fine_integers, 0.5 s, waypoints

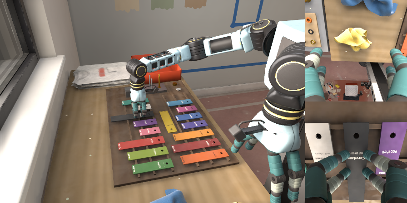R 565 -324 837, 0 0 -100, 4 100 0, 21, tips 19 -18 130, 19 19 130, -19 19 130, -19 -18 130. L 418 260 1071, 0 0 -100, 0 -100 0, 112, tips 19 66 131, 19 -66 131, -19 -66 131, -19 66 131. Base. Camera 704 509 1434, -20 -82 -54, -97 25 -1
56466,-32390,83728,553,31366,36,2144,1858,-1834,13024,1857,1931,13046,-1857,1917,13040,-1857,-1842,13042,41813,25963,107131,31413,13,-32,11170,1857,6611,13104,1857,-6608,13104,-1857,-6608,13104,-1857,6615,13101,0,0,0

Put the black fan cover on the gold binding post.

55279,-34821,92122,554,31374,-25,660,1858,-1146,12799,1857,833,12624,-1857,814,12623,-1857,-655,12607,41785,25880,107175,31414,5,-25,11170,1857,6611,13104,1857,-6608,13104,-1857,-6607,13104,-1857,6615,13101,11,7,-1
